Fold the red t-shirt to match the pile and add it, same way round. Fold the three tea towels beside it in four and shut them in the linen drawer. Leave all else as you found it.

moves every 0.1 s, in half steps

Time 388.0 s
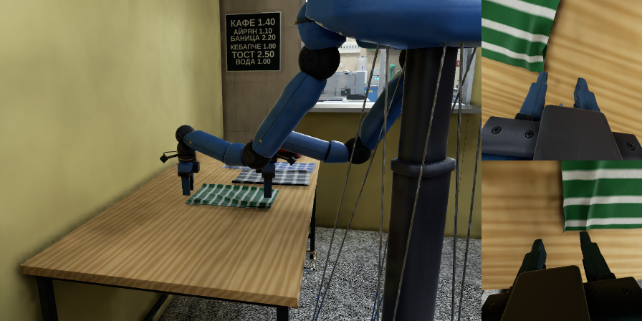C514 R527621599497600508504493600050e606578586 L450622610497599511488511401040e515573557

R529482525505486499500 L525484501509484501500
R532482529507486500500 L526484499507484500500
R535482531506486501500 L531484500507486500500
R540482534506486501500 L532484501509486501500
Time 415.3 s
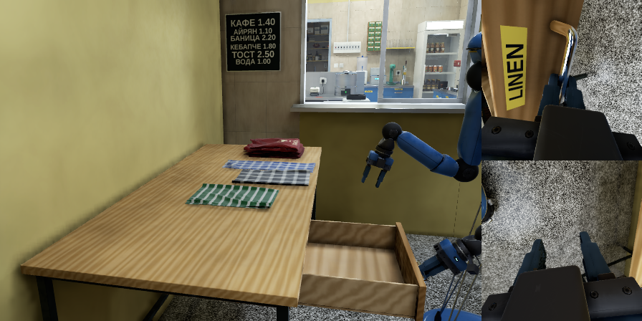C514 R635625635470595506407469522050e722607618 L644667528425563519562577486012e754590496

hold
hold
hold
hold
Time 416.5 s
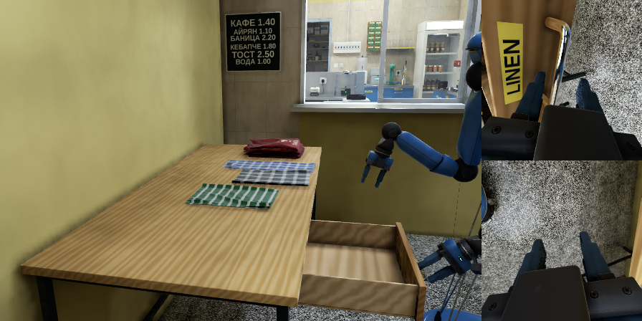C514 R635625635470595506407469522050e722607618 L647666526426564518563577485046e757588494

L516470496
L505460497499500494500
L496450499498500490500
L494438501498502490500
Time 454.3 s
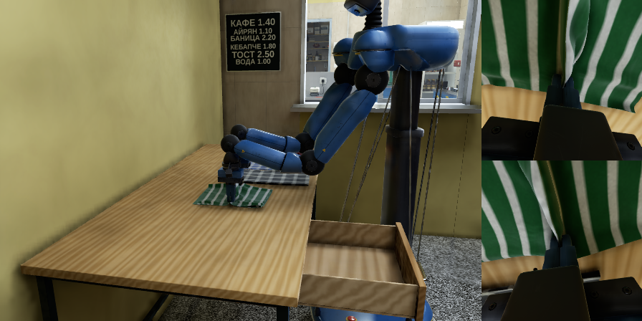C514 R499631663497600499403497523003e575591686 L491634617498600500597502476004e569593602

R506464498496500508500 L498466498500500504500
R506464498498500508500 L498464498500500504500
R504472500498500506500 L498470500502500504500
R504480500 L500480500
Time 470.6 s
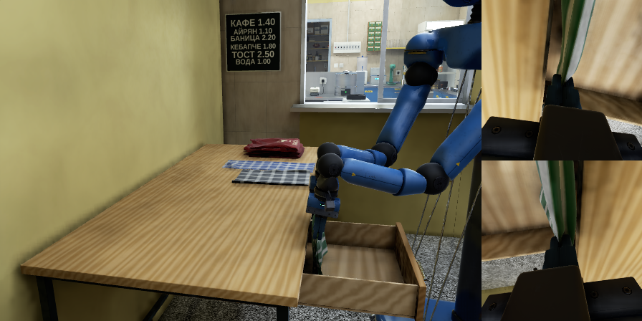C514 R571630572496597526401492512003e636587605 L560633525487599503596513476004e646588530

hold
R500500500
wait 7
R504504499 L502502500
R506508499 L504508499
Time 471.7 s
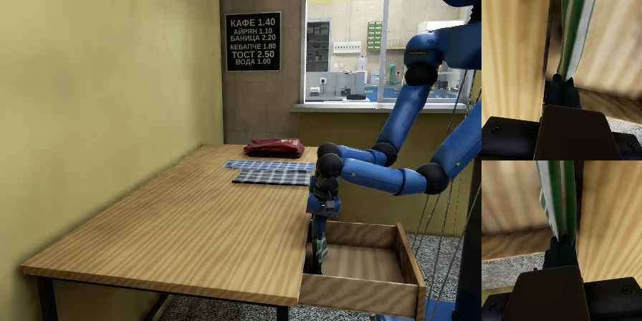C514 R571630572496597526401492512003e636587605 L560633525487599503596513476004e647588530

R511516498500502502500 L511514498
R515522497 L515520497498500498500
R522526494498502502500 L519524496
R524528493497502504500 L524526495
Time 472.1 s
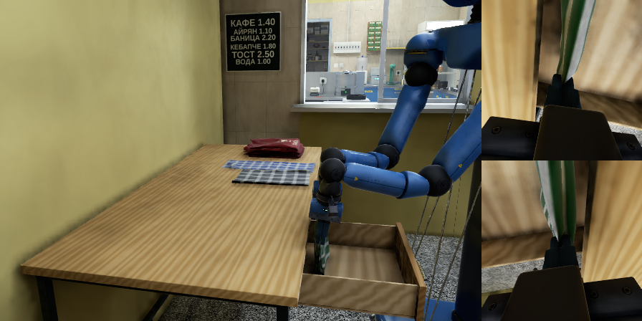C514 R575635571495597525401491513003e639589606 L563637524488599503596512476004e649590530

R530530494497504504500 L528528494500500498500
R534530493496506501500 L534530493
R540534492496508501500 L539532490
R545536491496508501500 L543534489498500498500
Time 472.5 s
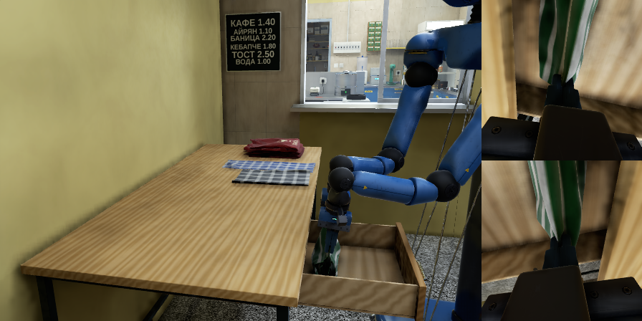C514 R582642569494597523402490518003e645594608 L570644522489599503596512476004e656594529

R545534489496508501500 L545532489
R545534489494508501500 L543532490
R545534491494506499500 L540532492500500498500
R543534490494506499500 L538532492499500496500
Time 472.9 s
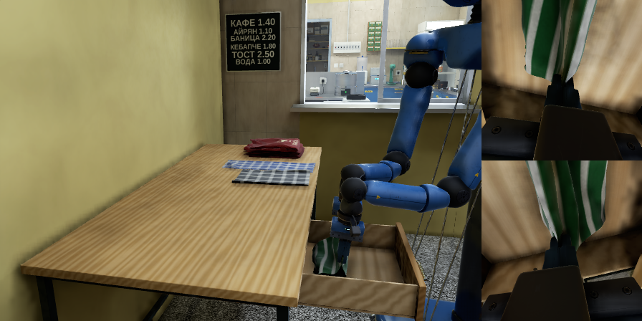C514 R592650567494598519403490523003e652598612 L580651520490599503597510476004e665599529

R540534492494506499500 L537532489499500496500
R538536492492506498500 L537534491499500496500
R539534490492506498500 L535532491
R538534492494506499500 L534530493499500496500
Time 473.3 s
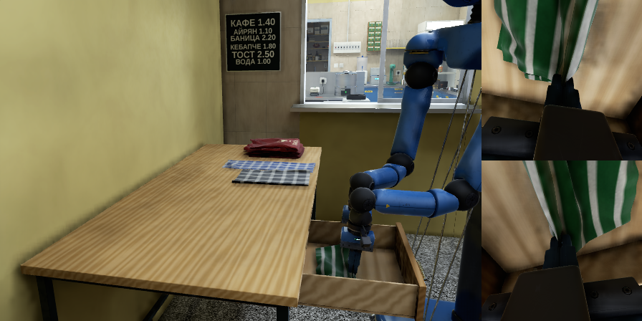C514 R601658565496599514404492528003e658600615 L588659518493600502597508476004e671601529

R534532493492506498500 L530528492499500496500
R530532494492506498500 L526528493499500496500
R524530495493506496500 L522526494499500496500
R521528496493506496500 L519524496497500493500
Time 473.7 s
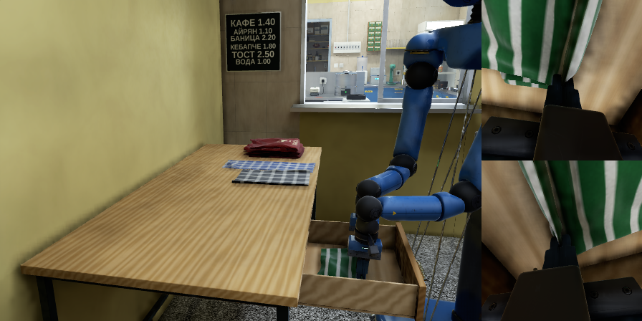C514 R607665563498600509406495533003e661602618 L594665517496600501597504476004e675603529

R517524497493506496500 L515522495497500493500
R515520497493504496500 L511518496499500496500
R510514500495502497500 L509512498499500496500
R506510499496502497500 L504508499
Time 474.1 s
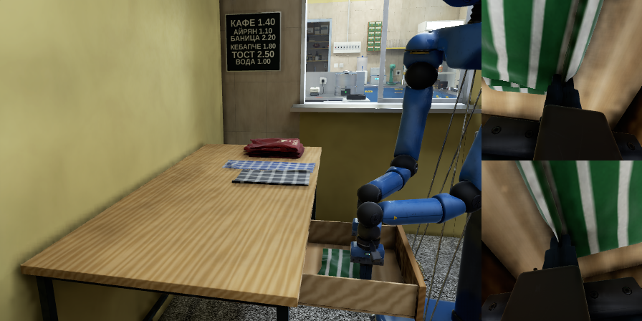C514 R610669562500600504407499536003e663603620 L596669516500600500597500476004e675603529

hold
hold
hold
hold
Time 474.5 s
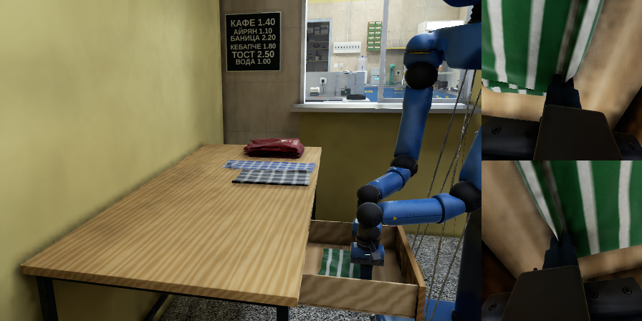C514 R611670562501600503407500537003e663603620 L597670516500600500597500476004e675603530

hold
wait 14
R502504500500498500500 L502504498
R502508500498498500500 L502506498
R504510501498498500500 L502508498
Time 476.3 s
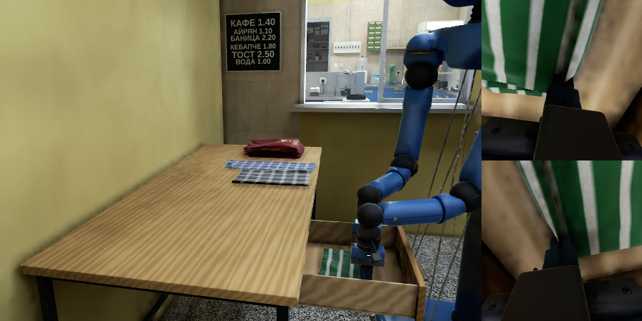C514 R611670562501600502407500536003e663603620 L597670516500600500597500476004e675603529

R504510501498496500500 L502508498
R504512501498496500500 L502508498
R506514501498496500500 L502508498
R504512501498498500500
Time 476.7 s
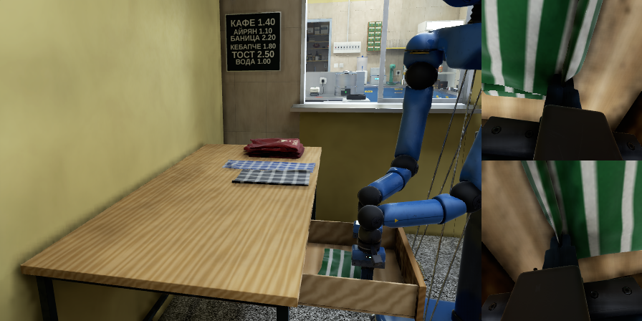C514 R612672562500600500406500533003e664603621 L597672516500600500597500476004e676603530

hold
hold
R502504500500498500519 L502500498500500500518
R504500499500496500500 L505498497
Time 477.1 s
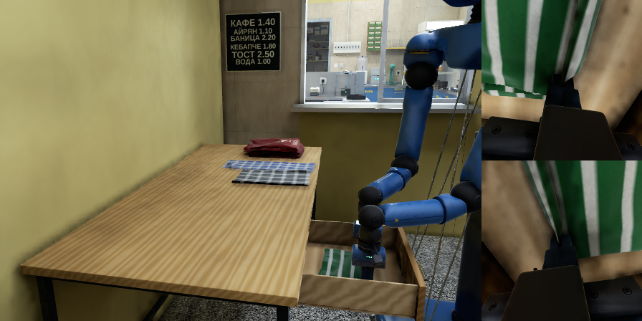C514 R612672562500600500405500532006e665604621 L598671516500600500597500476004e676603530

R506498499500494498500 L507496497500498498500
R509494498499494496500 L511494498499500496500
R511492496497494495500 L515494497497500493500
R513494497497494493500 L519494496498500491500
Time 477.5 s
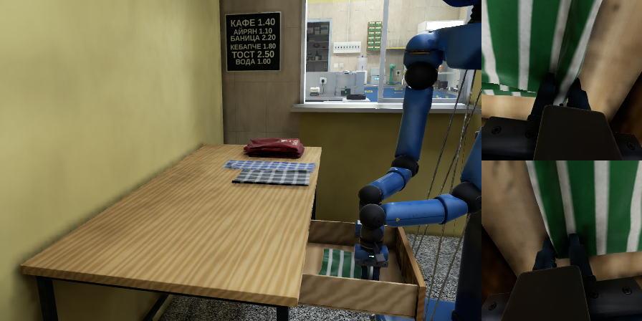C514 R614671562503600499404503528022e665604622 L601670515503600499597496476022e677603530

R517496497498494491500 L524496495498500491500
R519498496498496491497 L528498494498500491500
R522498494498496491490 L530498494498500491500
R524498495498496491497 L530498492500500492500
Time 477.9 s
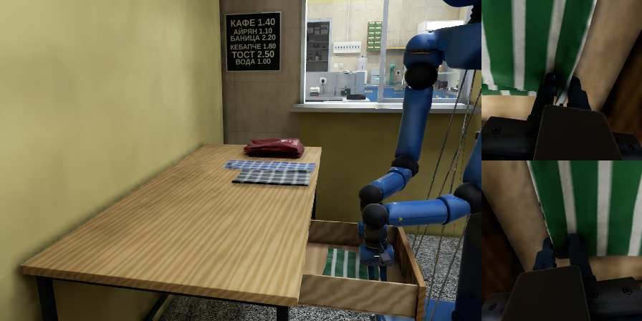C514 R618670561510599497404510525020e665604622 L607670514510599497597490476022e679604530

R519500496499496494500 L524498493499500494500
R513500497499498496509 L515500497
R506500499 L506500499
R502500500500500500500
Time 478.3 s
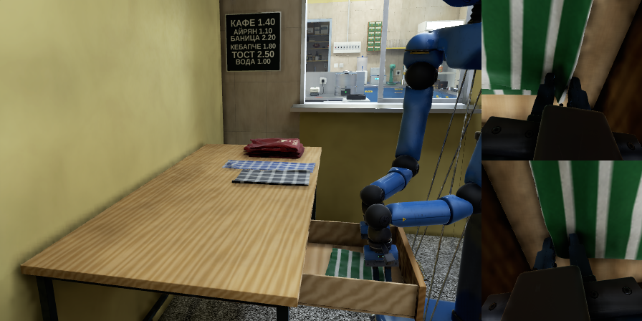C514 R621670560512599497404513523022e666604622 L609670513512599497596488476022e681604530

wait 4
R500500500500500500534 L500500500500500500534
hold
hold
hold
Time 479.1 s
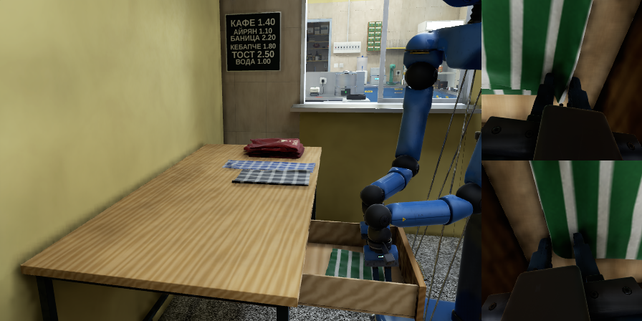C514 R621670560512599497404513523040e666604622 L609670513512599497596488476029e681604530

hold
hold
hold
hold
R500498500 L502498500
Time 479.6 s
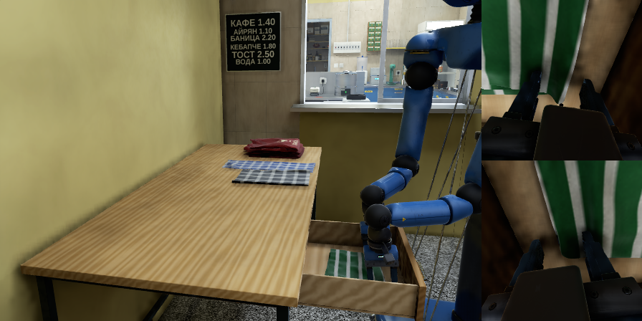C514 R621670560512599497404513523056e666604622 L609670513512599497596488476056e681604530

R500494500500500502500 L502494500
R500486500501500504500 L500486500500500502500
R500478502501500504500 L498478500501500504500
R500470502501500504500 L498470500503500507500
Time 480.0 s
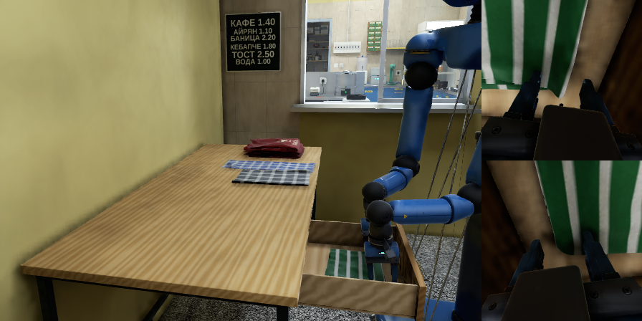C514 R621667560509600497403510523056e666604623 L609666513510600498597490476056e682604530

R498464500503500507500 L498464500503500507500
R496460501503498507500 L498460502501500506500
R493456503501498506500 L493456503501498506500
R486452507501496506500 L487452505503496507500
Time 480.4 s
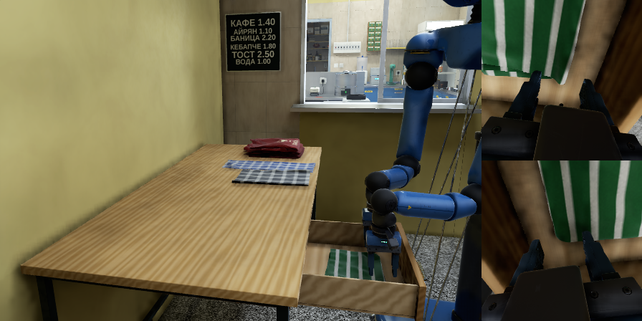C514 R619657561504600499403504522056e667604623 L608657513504600499597496477056e684605530

R477448514502494509500 L474448507502494509500
R470444518502494509500 L466444507500494508500
R465440523503494507500 L461440510501494506500
R467448522503494507500 L463448509503494505500
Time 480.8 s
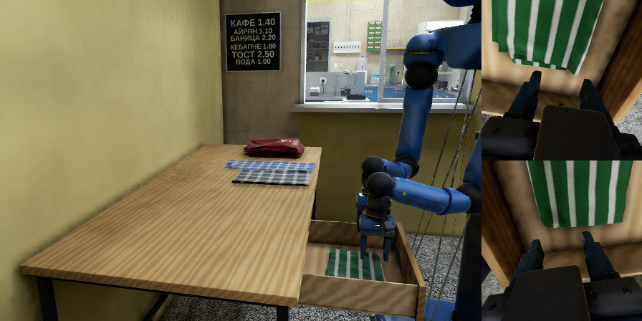C514 R612645565498600500402498517056e666604623 L600644515498600500598502482056e679604530

R474464515 L472464506501496504500
R486480509 L485478503
R495492503
hold
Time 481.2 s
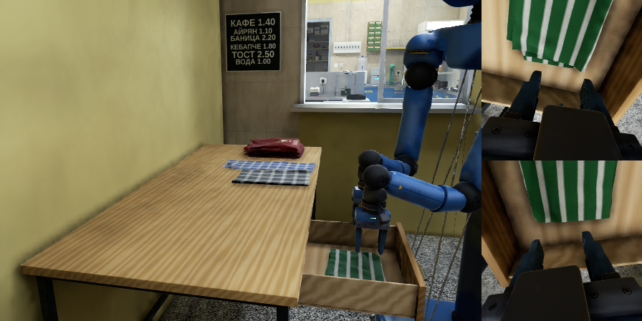C514 R610641567497600501401497516056e664604622 L598640516497600500598503483056e675603529

L500500502
hold
L500500500502498500484
L500500502504492503500
L497500504503484505500
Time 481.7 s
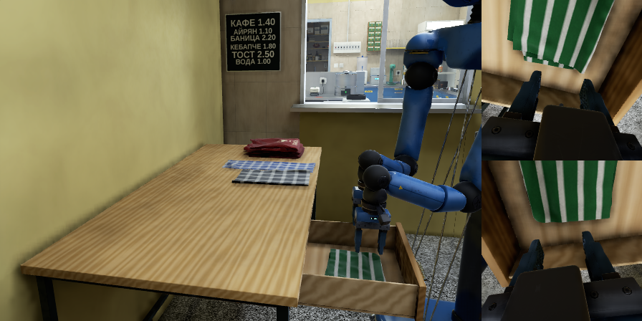C514 R610641567497600501401497517056e664604622 L597640516496600502599504485056e676603529

L493500505505476505500
L493500507509470508500
L490502508509466508500
L488502508509464508500
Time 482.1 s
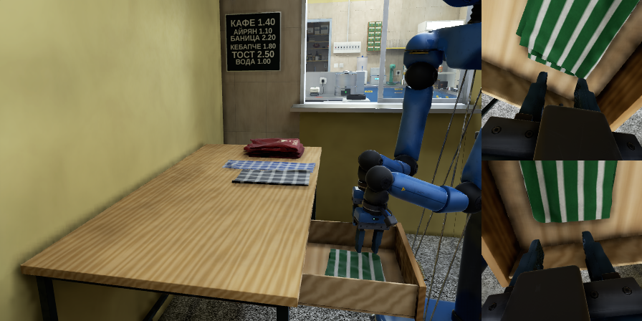C514 R610641567497600501401497517056e664604622 L596641517490599505599509508040e677603529

L488500510510466510500
L486502509510466510500
L483502511509466508500
L483504511509466508500
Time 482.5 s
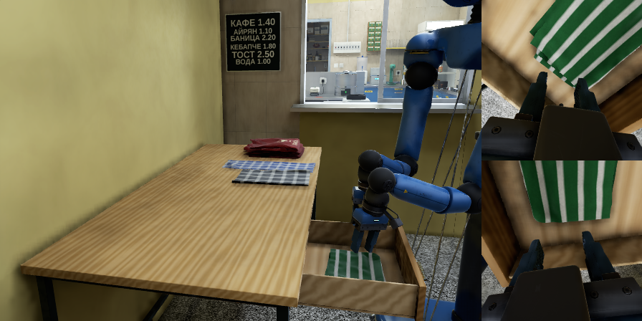C514 R610641567497600501401497517056e664604622 L592641520482598509593514534040e679604530

L483504511509466508500
L483504511509466508500
L481504510508466510500
L479504512508466510500
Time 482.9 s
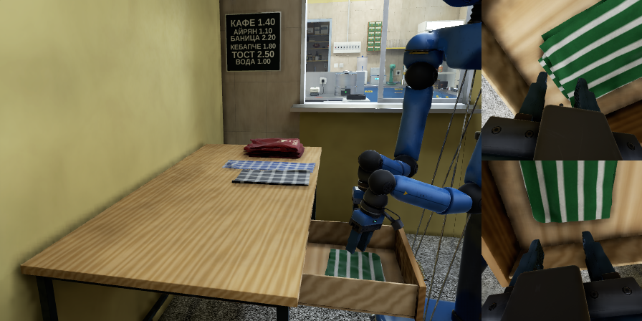C514 R610641567497600501401497517056e664604622 L588642522473596509579517558040e681604530

L479504512510466510500
L479508512511468508500
L477514514511470506500
L472520515513472505500
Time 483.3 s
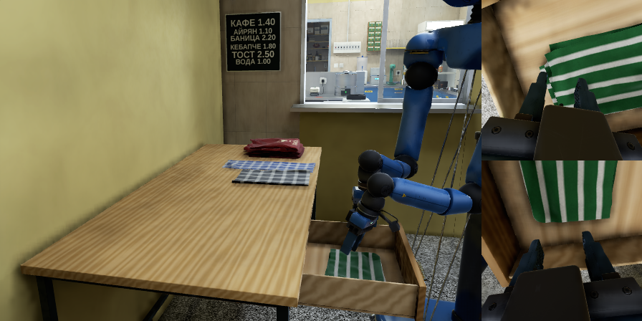C514 R610641567497600501401497517056e664604622 L583644525465593509561516578040e682605531

L469528514513474505500
L466534515513474507500
L468538516513474507500
L470538514513474507500
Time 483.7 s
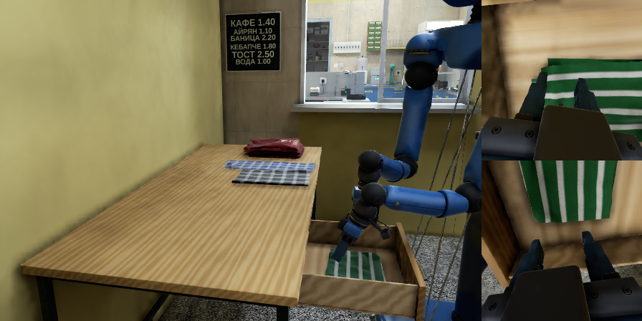C514 R610641567497600501401497517056e664604622 L576652528460591511543509590040e679604531

L473536513513474507500
L475532511511478504500
L478528508508486502500
L480524506504494501500
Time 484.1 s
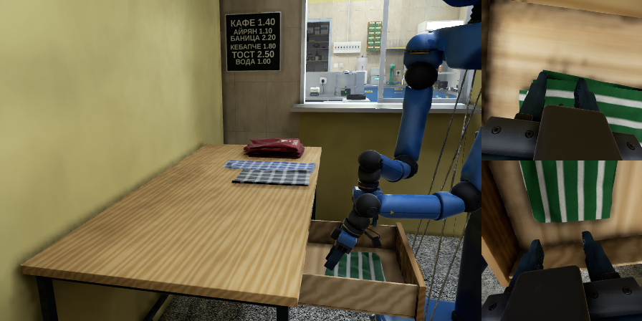C514 R610641567497600501401497517056e664604622 L571659531455589511528502596040e676603532

L483524505502498500500
L483524505502498500500
L485522505
L487522505500498500500
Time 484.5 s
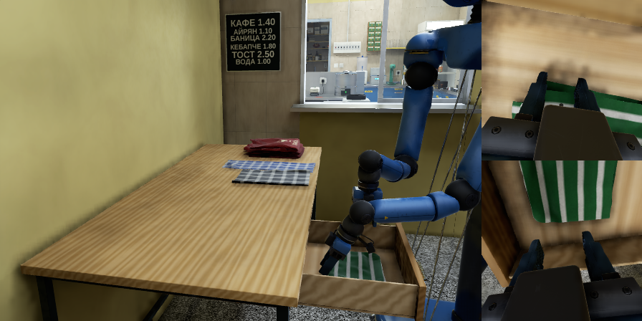C514 R610641567497600501401497517056e664604622 L567665532455589512527501596040e672602532

L487520503500496500500
L489518504
L491518502502498500500
L493512503
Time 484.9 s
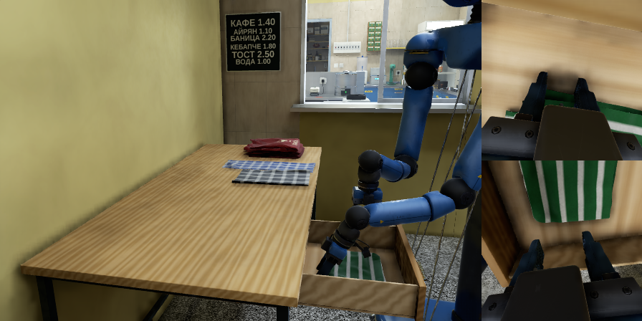C514 R610641567497600501401497517056e664604622 L564669533455588511525500597040e669600532

L498508502
L500504500
hold
L500500500
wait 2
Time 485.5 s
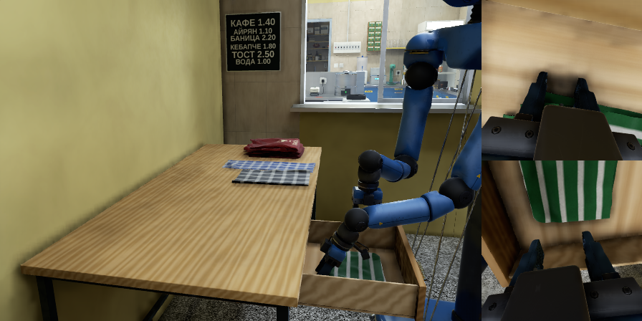C514 R610641567497600501401497517056e664604622 L564671533455588511524500597040e668600532

L502502500
L502504500
hold
hold
hold
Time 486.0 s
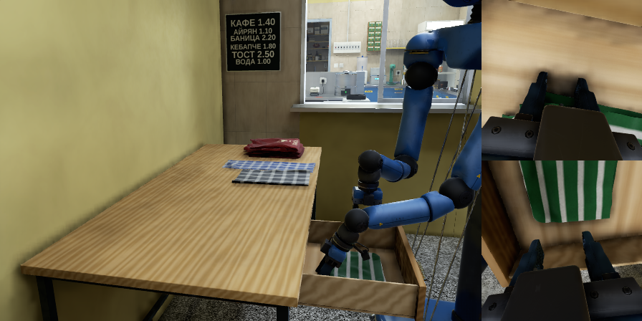C514 R610641567497600501401497517056e664604622 L564671533455588511524500597040e668600532

L504500499500498500500
L507500497
L509500494
L514498491502498498500
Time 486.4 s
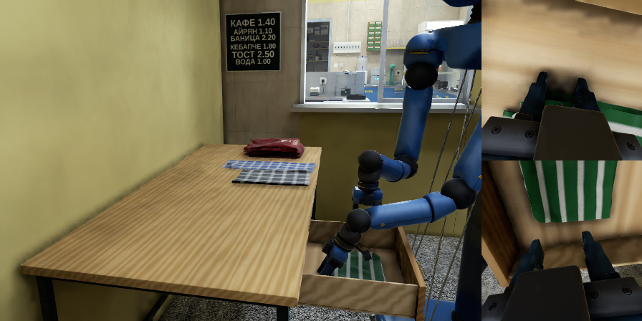C514 R610641567497600501401497517056e664604622 L565671532454588511523500597040e669601532

L517498489
L515500489500498500500
L515500489500496500500
L517500489502496500500
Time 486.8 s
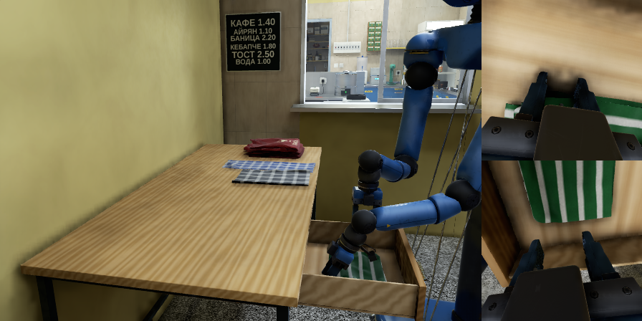C514 R610641567497600501401497517056e664604622 L569671529455588511521499598040e673602531

L517500489
L514500491502498498500
L509500494
L507500495
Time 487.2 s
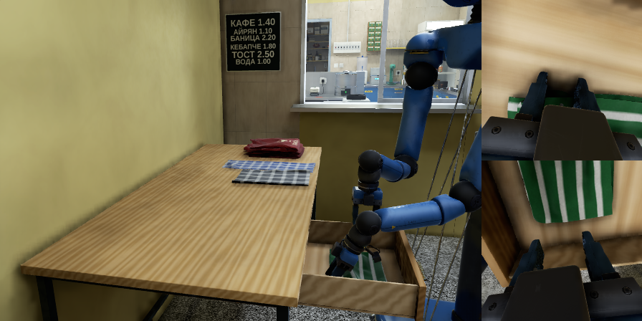C514 R610641567497600501401497517056e664604622 L571671528455588512520497598040e676603531

hold
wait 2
L498498500500500500530
L493496503
L489492504
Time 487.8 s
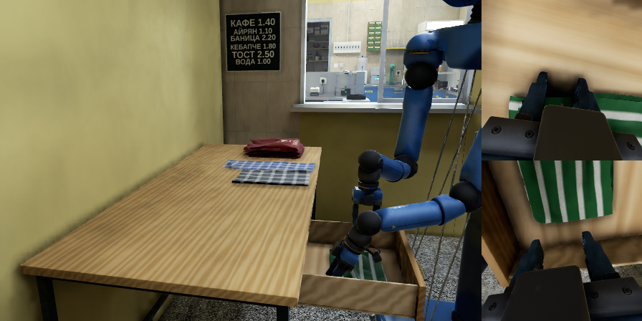C514 R610641567497600501401497517056e664604622 L571671528455588512520497598040e676603531

L487486503
L491478502498502500500
L498472502496506499500
L504466501494508499500
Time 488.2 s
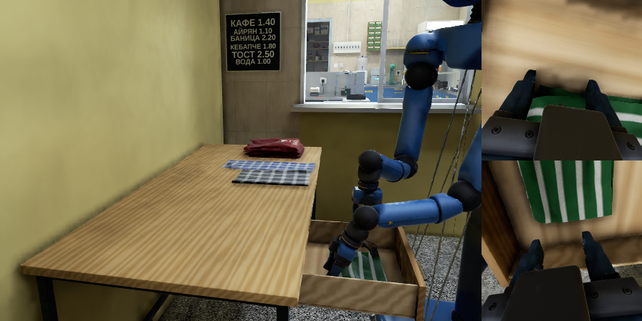C514 R610641567497600501401497517056e664604622 L569667528455589511522499598070e674602531

L508462500495510497500
L509462498493516496500
L509464496491520496500
L515466497489526496500
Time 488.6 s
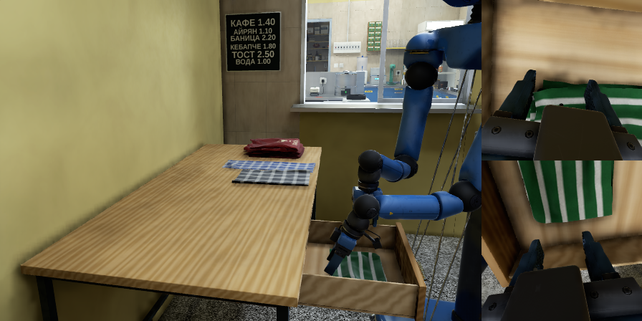C514 R610641567497600501401497517056e664604622 L571658528459590511533504594070e675603531

L519468496485532495500
L524470493485534493500
L526470491485534493500
L529472490485532493500
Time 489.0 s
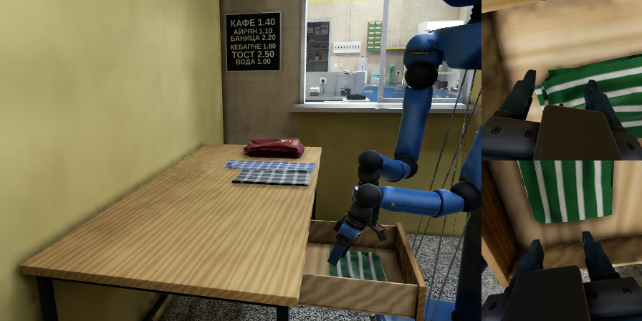C514 R610641567497600501401497517056e664604622 L576651526465593510556512582070e676603531

L529474490485532493500
L529476490485534493500
L528480492487534493500
L528484492487534493500
